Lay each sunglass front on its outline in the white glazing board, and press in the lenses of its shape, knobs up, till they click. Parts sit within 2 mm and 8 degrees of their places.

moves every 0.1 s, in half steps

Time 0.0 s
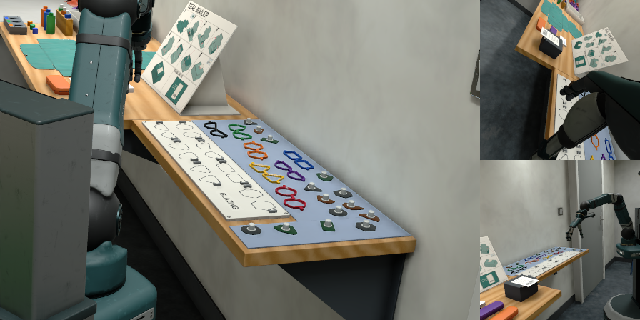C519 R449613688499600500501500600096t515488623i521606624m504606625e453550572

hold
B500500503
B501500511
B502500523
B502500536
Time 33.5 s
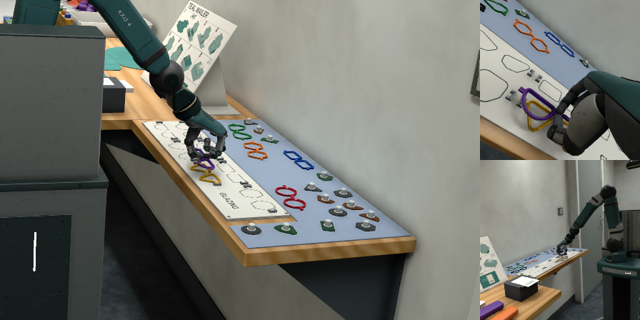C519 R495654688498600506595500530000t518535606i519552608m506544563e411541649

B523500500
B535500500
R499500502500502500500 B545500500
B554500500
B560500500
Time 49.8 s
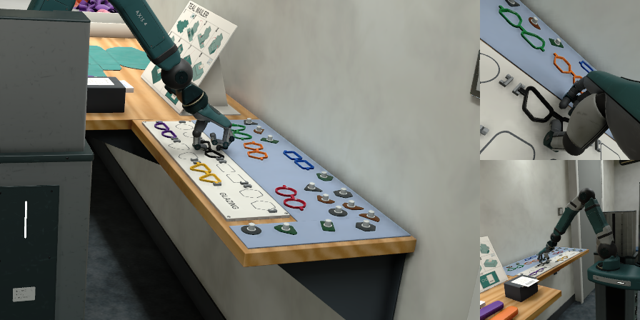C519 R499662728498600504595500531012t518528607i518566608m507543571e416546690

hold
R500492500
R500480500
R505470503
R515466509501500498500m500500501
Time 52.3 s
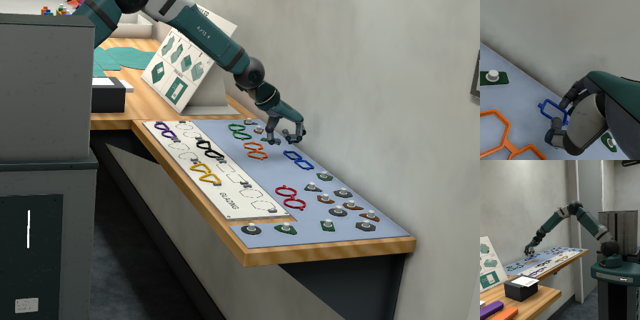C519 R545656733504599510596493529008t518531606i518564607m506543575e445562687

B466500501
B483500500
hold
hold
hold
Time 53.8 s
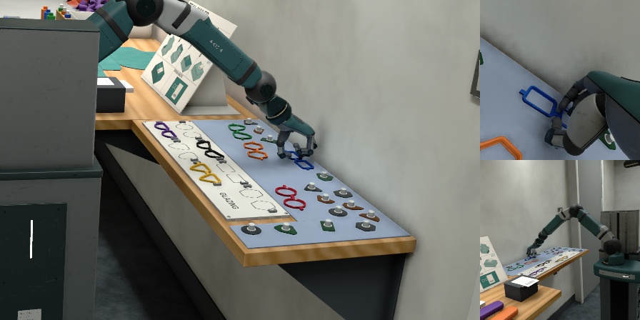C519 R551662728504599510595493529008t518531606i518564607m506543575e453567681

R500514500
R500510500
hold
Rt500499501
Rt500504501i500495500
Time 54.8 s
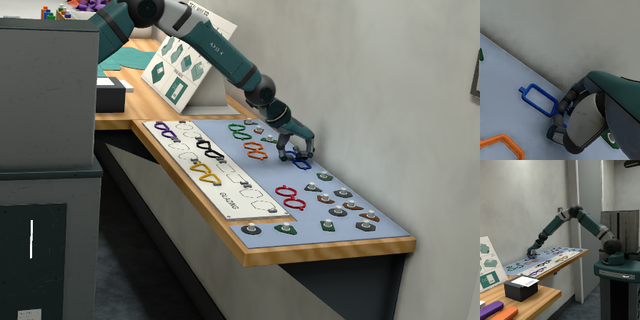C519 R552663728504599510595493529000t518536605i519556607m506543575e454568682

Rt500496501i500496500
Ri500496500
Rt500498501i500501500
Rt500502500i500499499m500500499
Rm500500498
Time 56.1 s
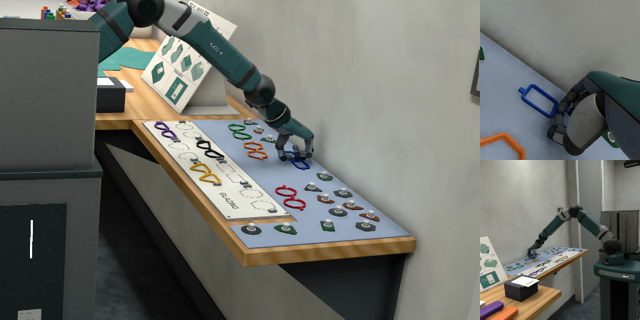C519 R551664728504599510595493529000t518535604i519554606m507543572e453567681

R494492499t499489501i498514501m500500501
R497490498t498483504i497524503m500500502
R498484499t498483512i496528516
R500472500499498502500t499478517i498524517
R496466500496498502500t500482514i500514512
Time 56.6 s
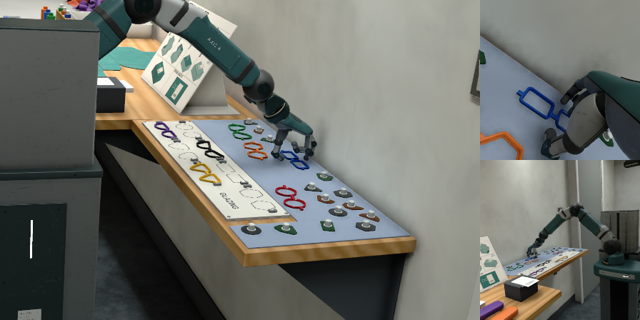C519 R550660728504599510595493529037t516513617i514587621m507543574e451565681

R490468497493496508500i501507504
R486472496490494513500i500503501
R480476495486492520500t501497501m500500501
R476478493484490523500t499498500i500501500
R476478493484490523500
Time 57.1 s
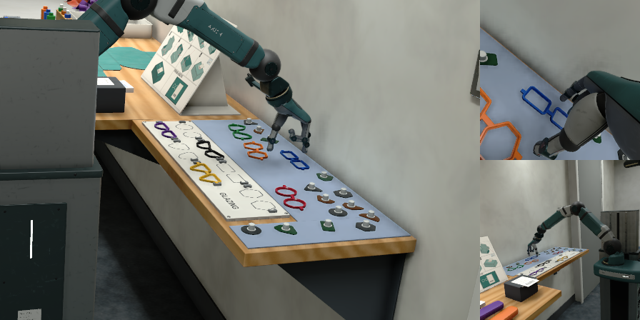C519 R545652726491600499593509535054t517500624i515594625m507543574e450563680

R481484493487490518500
R486490496491494511500
R492494498496496507500
hold
hold
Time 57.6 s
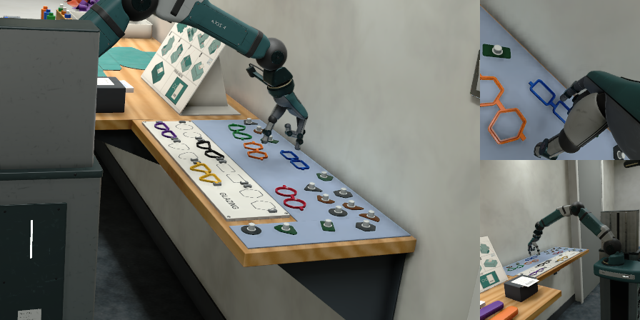C519 R542649725481598492590521539055t515499624i515594625m507543575e450564681

hold
R501504503
R502508504
R502514504
R501518503
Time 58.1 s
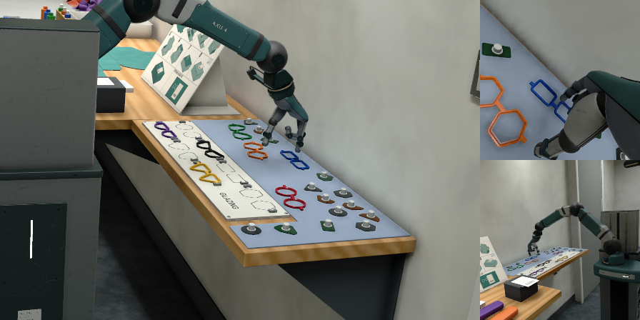C519 R542652725481598492590521539055t515499624i515594625m507543575e451565681

R499520502
R500520500
R500516500
R500510500
R497504498
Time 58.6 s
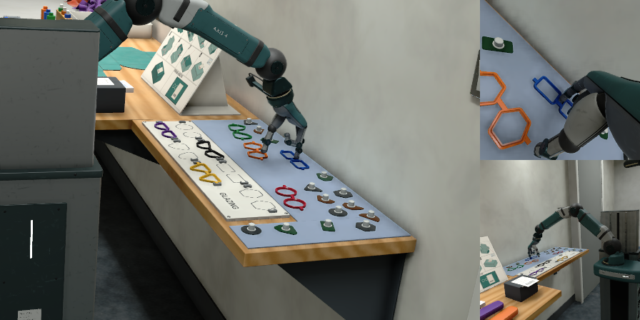C519 R542656725481598492590521539055t515499624i515594625m507543575e452566682

R493500496
R490500494
R485500494
R487500495
R490500497
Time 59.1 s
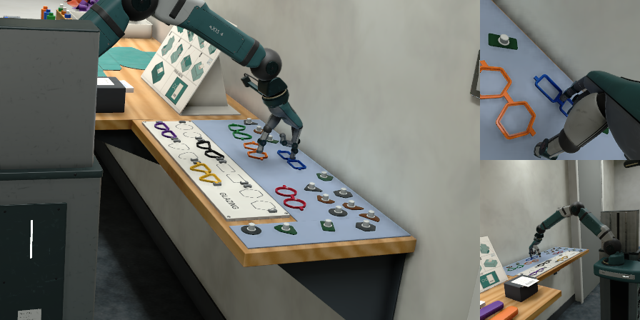C519 R539656724481598492590520539055t515499624i515594625m507543575e450564681

R497498498
R500496500t500505500i500494498
R502490501t501510495i500487487
R502486501t500513487i500485483
R502478501t500512483i501489485
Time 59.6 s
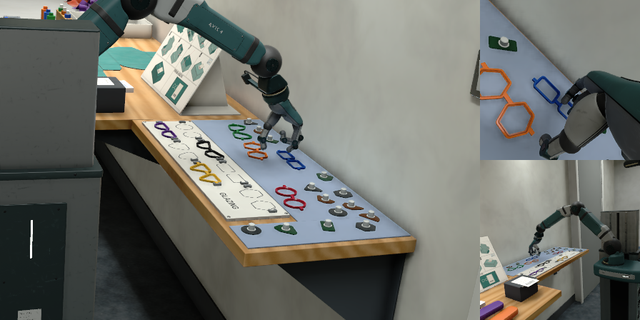C519 R539654724481598492590521539035t516511616i515579611m507543575e449563681

R500476500t500509487i501491493
R501480498500502500500t501512493i501490498
R503490499501502498500i501488500
R504498500503504495500t502511499i501495500
R506504501506506494500i501495500
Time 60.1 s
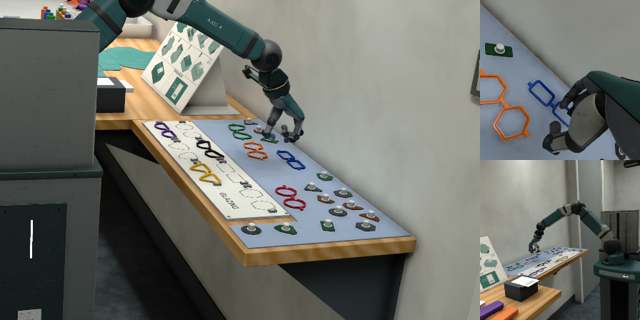C519 R540650724483598494591518538013t517526606i517566608m507543575e448562680

R507508500507506492500t501505500
R510510499508506491500t499496499i501494498m500500499
R510508499509506489500t500498500i500499500m499500500
R509508501509508489500t500501500
R507510500509508489500t500506498i500495498m500500498
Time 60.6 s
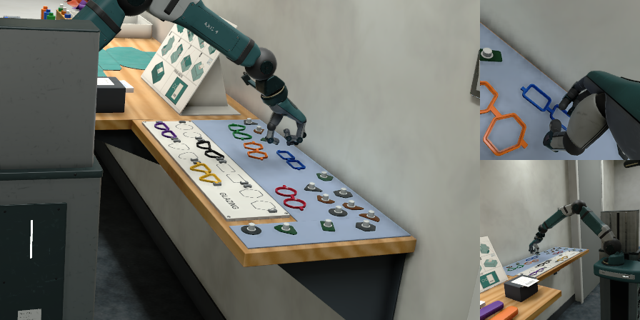C519 R543653724492600502594507532010t518528606i518563607m506543574e447561679

R508510498509506489500t500503500i500501500m501500500
R510508499509506489500
R511508502508506491500m500500501
R509508501508506491500
R507508500507506492500
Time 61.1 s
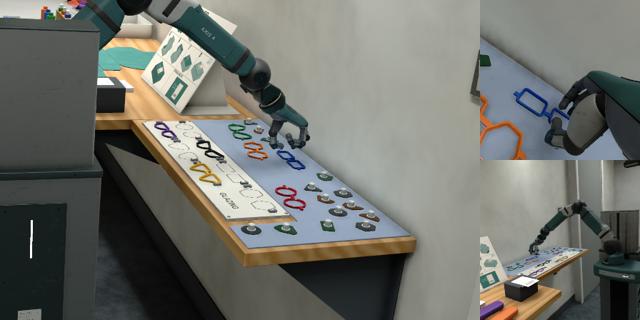C519 R546655725501599510596496527008t518530606i518564607m506543574e447561679

R504504500506504494500
R503504499
R500502500501500498500
R500500500
hold
hold
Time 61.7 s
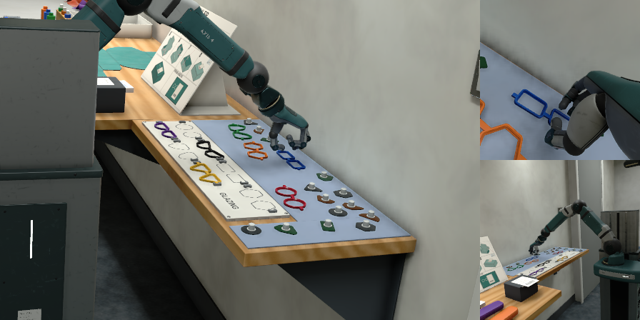C519 R546656725503599512596494526008t517530606i518564607m506543574e447561679

R501504505
R501506510500498500500
R502512513
R501518510498498499500
R501524505
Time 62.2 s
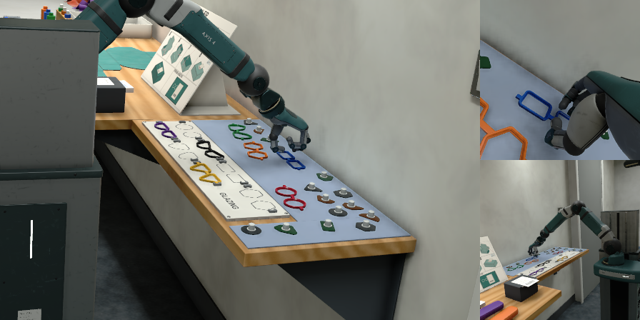C519 R547658727503599512596494527008t517530606i518564607m506543574e449563680

R501526503
R500522500500500500500
R498520499
R498514499
R500510500
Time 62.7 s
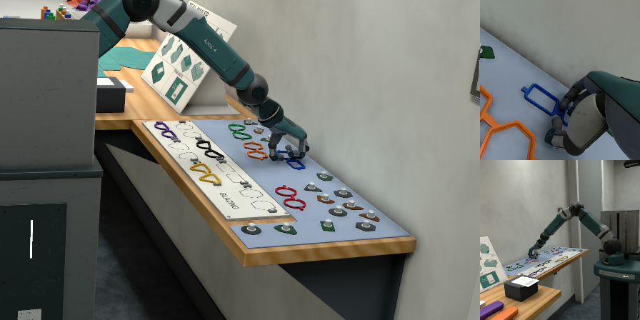C519 R547663727503599512596493528008t518531606i518564607m506543574e451564681

hold
Rt500504501i500496501
hold
Ri500496500
Rt500502501i500495500
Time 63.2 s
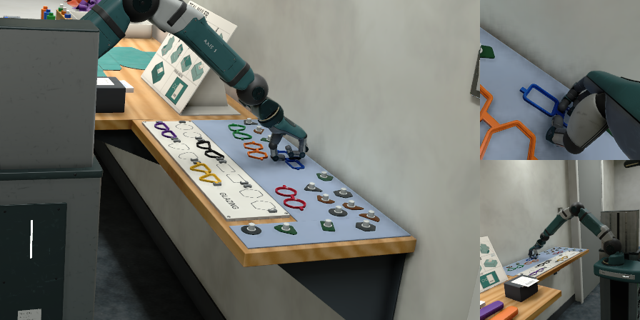C519 R547663727503599512596493528003t518534606i518560608m506543574e451565681

Ri500495500
Rt500502501
Rt500497501i500496501
Ri501496500
Ri501495500
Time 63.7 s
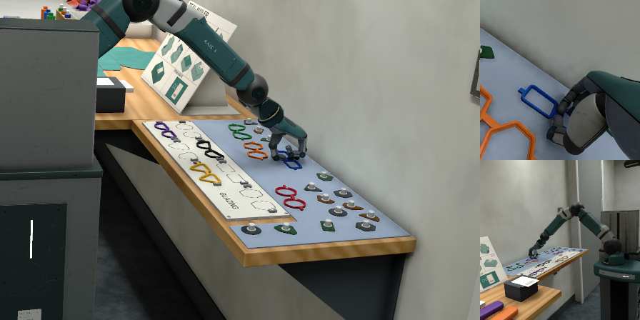C519 R547663727504599512596493528000t518534606i519554608m506543574e451565681

Rt500503499i500498498m500500499
Rm500500498
Rt500504499i500498498
Ri500498500m500500498
hold
Rt500503499i500496499m500500498
Ri500497499m500500499
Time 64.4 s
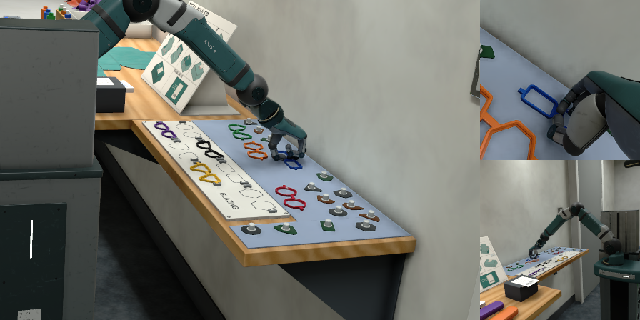C519 R547663727504599512596493528000t518535605i519553607m506543571e451565681

R498504499t500501500i500499500m500500501
R494500499t500499500i500501500m500500501
R492498498t500496502i500503500
R492494498t500494502i499506500
R497492498t499485500i498519500m500500501
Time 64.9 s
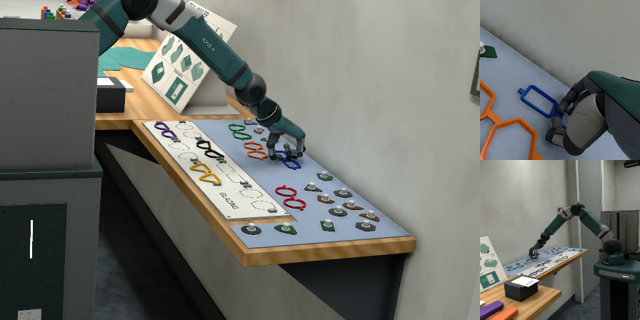C519 R545663727503599512596494528005t518531607i519558607m507543571e450564680

R498488499t497482507i496528510m500500502
R498476499t498479515i496533518
R499466497499500502500t498478516i498522515m500500502
R495466492495498504500t500484510i500510507
R492472486491496511500t501492504i501502502
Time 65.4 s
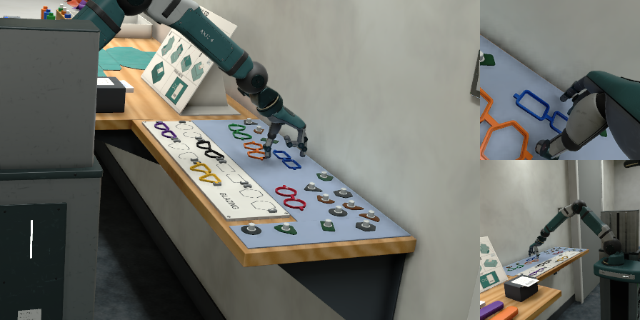C519 R544656725501600509596497529053t515501624i515593625m507543574e447561679

R490474478485494517500t501498501
R488476470483492520500t501499500
R486478468483492520500t499499500
R484482472486492520500
R489488479489494514500
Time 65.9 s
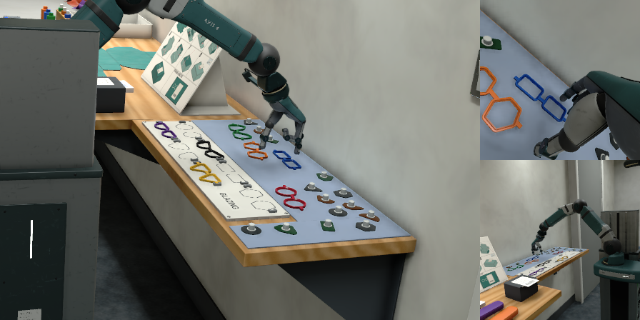C519 R540650718484599495592517534054t515499624i515594626m507543574e447560677

R494492487494496510500
R499496495497498505500
hold
hold
B504500500
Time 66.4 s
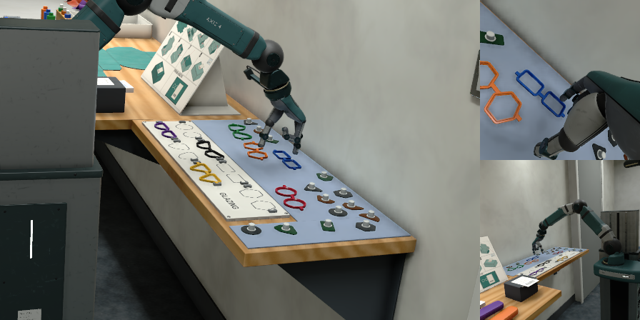C519 R540650717481598493591521535054t515499624i515594626m507543574e448561677

B514500500
R499500502 B523500500
B522500500
hold
hold
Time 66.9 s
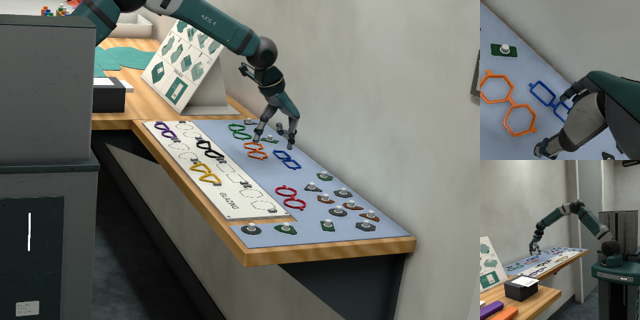C519 R537650724481598493591521535054t515499624i515594626m507543574e445561685

hold
hold
hold
hold
R501502503
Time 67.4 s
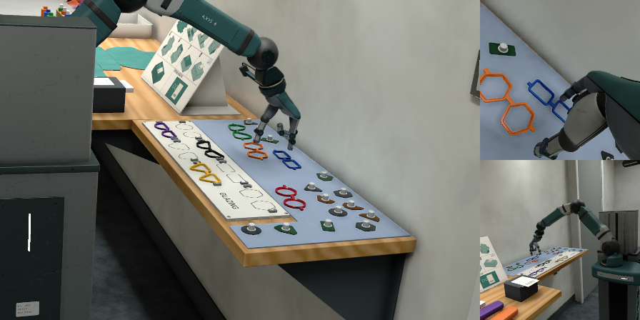C519 R537650724481598493591521535054t515499624i515594626m507543574e445561684

R500506507
R500514504500498500500
R499518502
R500520500
R502520501
